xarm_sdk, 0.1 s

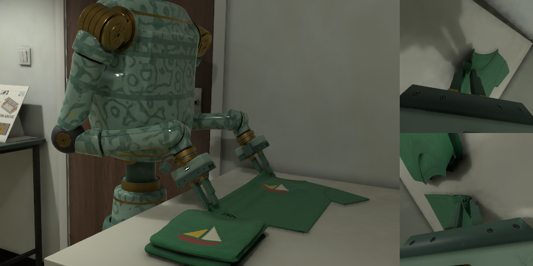R 333 -143 809, 57 0 -82, -82 0 -57, 18. L 333 283 807, 58 1 -82, 82 1 58, 18. Base. Camera 839 -1151 1165, -47 87 -15, 88 48 3
right.set_servo_cartesian([333.4, -143.4, 809.3, -145.0, 0.1, -90.2])
right.set_gripper_position(138)
left.set_servo_cartesian([332.7, 283.3, 807.3, 144.6, -0.1, 90.4])
left.set_gripper_position(138)
base.move(0.0, 0.0, 0.0)

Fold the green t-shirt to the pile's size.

right.set_servo_cartesian([332.8, -144.1, 809.0, -144.9, 0.1, -90.2])
right.set_gripper_position(161)
left.set_servo_cartesian([331.4, 283.4, 808.0, 144.7, -0.1, 90.4])
left.set_gripper_position(162)
base.move(-0.1, 0.1, 0.0)
